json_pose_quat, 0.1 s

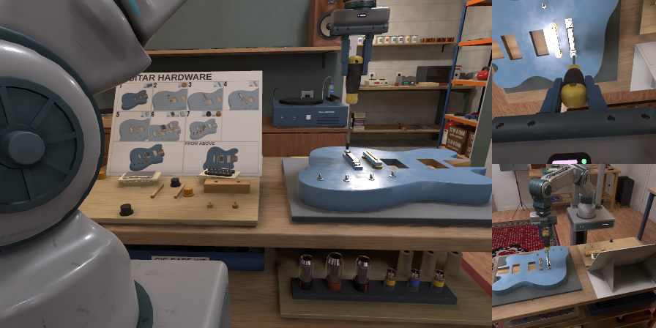R 605 -348 1125, 0 -1 -100, 5 100 -1, 31. Camera -96 -152 1134, 95 7 -31, 7 -100 -2
{"arm": {"position": [0.605, -0.348, 1.125], "rotation": [0.002, 0.026, 1.000, -0.003], "gripper": 0.031}}

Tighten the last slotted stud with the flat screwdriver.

{"arm": {"position": [0.605, -0.352, 1.125], "rotation": [0.003, -0.217, 0.976, -0.001], "gripper": 0.022}}
